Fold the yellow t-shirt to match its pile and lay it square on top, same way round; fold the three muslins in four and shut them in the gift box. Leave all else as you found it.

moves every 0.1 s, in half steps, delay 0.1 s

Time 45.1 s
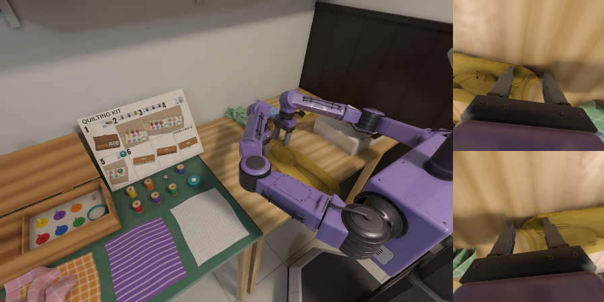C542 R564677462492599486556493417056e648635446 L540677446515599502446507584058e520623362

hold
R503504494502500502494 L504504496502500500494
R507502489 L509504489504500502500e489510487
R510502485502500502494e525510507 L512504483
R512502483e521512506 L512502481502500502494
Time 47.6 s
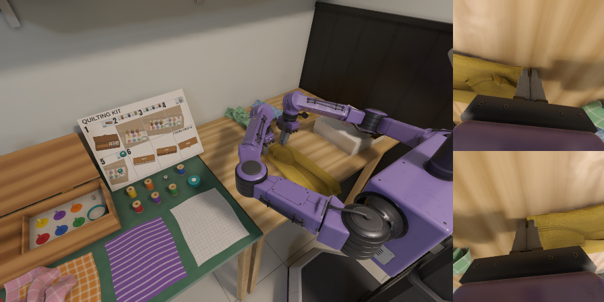C542 R566677458491599488556495417004e652637448 L542677442515599504446505584005e517624358

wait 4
L498504502500500500504
hold
hold
hold
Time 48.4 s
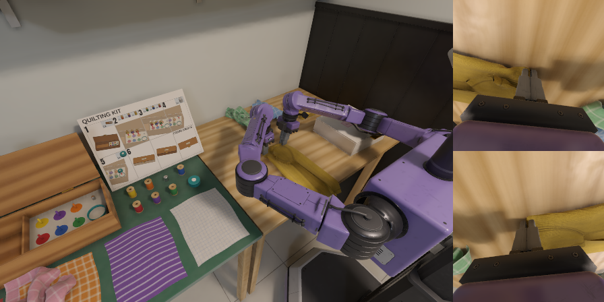C542 R566677458491599488556495417004e652637448 L542677442515599503446505584005e518624359

Re502490504
Re509462511
Re512440515
Re514424515
Re509420511
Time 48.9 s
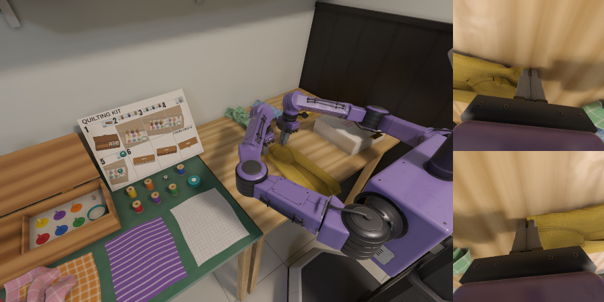C542 R566677458491599488556495417004e653632449 L542677442515599503446505584005e518624359

Re504418504 Le500502498
Re498416498
Re493418493
Re493422489
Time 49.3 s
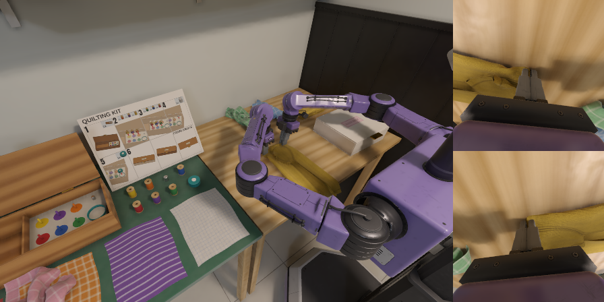C542 R566677458491599488556495417004e653620450 L542677442515599503446505584005e518624359

Re486424483
R500506502e482424478
Re484438478
R500506504500502500500
